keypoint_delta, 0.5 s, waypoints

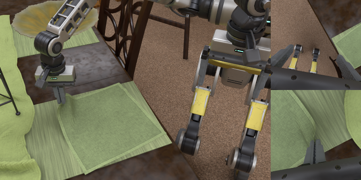R -237 613 657, 0 100 0, -100 0 -3, 2. L 214 399 478, 0 100 0, -93 0 36, 110. Camera 670, 0 66 76, 100 -1 0

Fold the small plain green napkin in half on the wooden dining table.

R545470525496501506507501494 L500500500
